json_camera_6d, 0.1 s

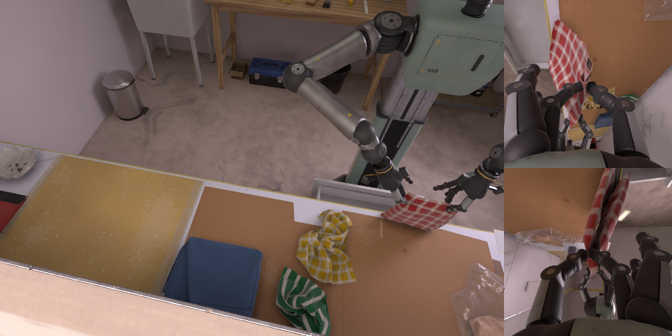R 526 104 1090, 61 68 41, 31 -68 66, 0, tips 0 -9 146, 23 77 145, 0 8 148, -23 77 146. L 665 130 1055, -28 71 65, -15 63 -76, 0, tips 0 6 144, 23 -77 145, 0 -11 147, -23 -84 143. Base. Camera 1979, 1 -61 -79
{"right": {"position": [0.526, 0.104, 1.090], "rotation": [-0.732, 0.270, 0.626, 0.314, -0.681, 0.662], "gripper": 0.000, "thumb": [0.000, -0.009, 0.146], "index": [0.023, 0.077, 0.145], "middle": [0.000, 0.008, 0.148], "ring": [-0.023, 0.077, 0.146]}, "left": {"position": [0.665, 0.130, 1.055], "rotation": [0.947, 0.315, 0.070, -0.153, 0.631, -0.760], "gripper": 0.000, "thumb": [0.000, 0.006, 0.144], "index": [0.023, -0.077, 0.145], "middle": [0.000, -0.011, 0.147], "ring": [-0.023, -0.084, 0.143]}, "base": [0.000, 0.000, 0.000]}

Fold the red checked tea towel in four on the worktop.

{"right": {"position": [0.521, 0.124, 1.085], "rotation": [-0.742, 0.266, 0.615, 0.304, -0.685, 0.662], "gripper": 0.000, "thumb": [0.000, 0.017, 0.130], "index": [0.023, 0.078, 0.146], "middle": [0.000, -0.032, 0.122], "ring": [-0.023, 0.078, 0.145]}, "left": {"position": [0.661, 0.152, 1.048], "rotation": [0.947, 0.312, 0.071, -0.154, 0.639, -0.754], "gripper": 0.000, "thumb": [0.000, -0.016, 0.131], "index": [0.023, -0.077, 0.146], "middle": [0.000, 0.027, 0.123], "ring": [-0.023, -0.089, 0.140]}, "base": [0.000, 0.000, 0.000]}
